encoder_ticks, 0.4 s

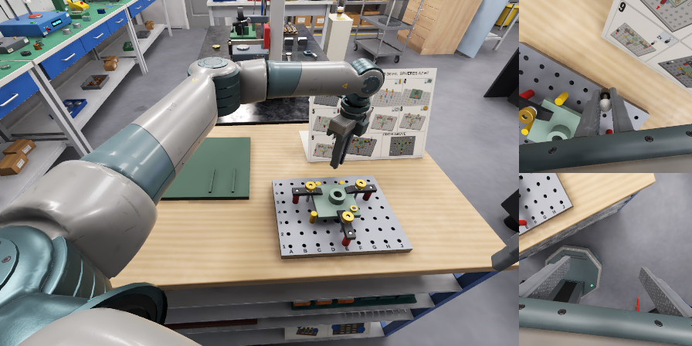R joints 103 55 -84 129 -74 98 -105, 453 -262 223, 0 0 -100, 0 -100 0, 128. L joints 89 21 -91 74 -91 89 -54, 712 114 82, -1 0 -100, 96 -29 -1, 17. Torso joints 718. Base. Head 31 45. Camera 126 41 575, 60 36 -71, 51 -86 0
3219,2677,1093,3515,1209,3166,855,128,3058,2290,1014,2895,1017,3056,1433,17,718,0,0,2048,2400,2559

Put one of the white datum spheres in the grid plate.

3220,2677,1093,3515,1209,3165,856,128,3042,2175,1011,2785,1004,3039,1439,0,718,0,0,2048,2400,2559
